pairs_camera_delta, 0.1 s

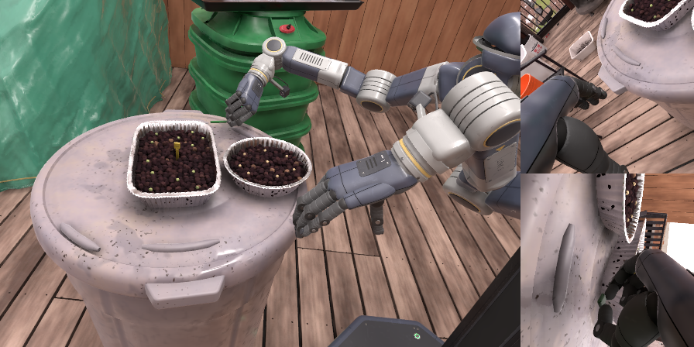R -93 -141 966, -80 56 23, 21 60 -77, 1, tips 18 34 106, 19 57 108, 7 44 67, -10 41 60, -21 40 54. L 118 75 535, -10 80 59, 99 11 2, 96, tips 15 12 123, 21 -106 124, 4 -106 125, -13 -107 122, -28 -104 102. Camera 1327, 11 -80 -59

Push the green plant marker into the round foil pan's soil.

R: grip=-1 thumb thumb_x=+0 thumb_y=+3 thumb_z=-1 index index_x=+1 index_y=-2 index_z=-1 middle middle_x=+0 middle_y=-1 middle_z=-1 ring ring_x=+0 ring_y=+0 ring_z=+0 little little_x=+0 little_y=+0 little_z=+0 | L: position x=+0 y=+0 z=+0 rotation rx=+0.1 ry=+0.0 rz=+0.1
